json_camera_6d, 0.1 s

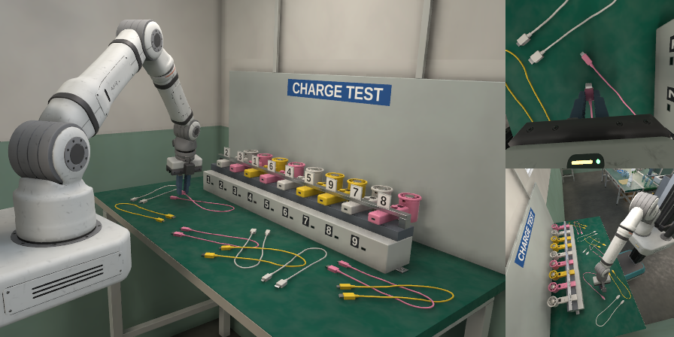R -241 75 1466, -13 92 38, 81 -12 57, 15. Base. Camera 472, 2 -97 -23
{"arm": {"position": [-0.241, 0.075, 1.466], "rotation": [-0.568, -0.376, 0.732, 0.813, -0.122, 0.569], "gripper": 0.015}, "base": [0.000, 0.000, 0.000]}

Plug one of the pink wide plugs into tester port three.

{"arm": {"position": [-0.212, 0.077, 1.457], "rotation": [-0.325, -0.396, 0.859, 0.942, -0.059, 0.329], "gripper": 0.000}, "base": [0.000, 0.000, 0.000]}
